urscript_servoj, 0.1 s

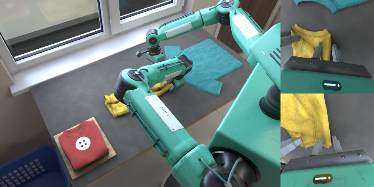R joints 97 43 -120 86 111 -74 -35, 594 -294 19, -25 9 -96, 91 -32 -27, 31. L joints 93 -17 -112 82 79 -66 -5, 479 -250 19, 26 -9 -96, -91 32 -27, 31. Torso joints 505. Base. Camera 133 499 921, 37 -52 -77, -80 -60 2
servoj([1.6961, 0.7579, -2.0938, 1.5048, 1.9422, -1.2904, -0.6183]) # right
rq_move(182) # right
servoj([1.6230, -0.2992, -1.9507, 1.4319, 1.3799, -1.1435, -0.0914]) # left
rq_move(183) # left
set_torso([0.505])
set_base([0.000, 0.000, 0.0000])

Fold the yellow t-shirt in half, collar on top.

servoj([1.6911, 0.7556, -2.0929, 1.4993, 1.9491, -1.2940, -0.6233]) # right
rq_move(183) # right
servoj([1.6205, -0.2983, -1.9536, 1.4303, 1.3734, -1.1378, -0.0896]) # left
rq_move(184) # left
set_base([0.000, 0.000, 0.0003])
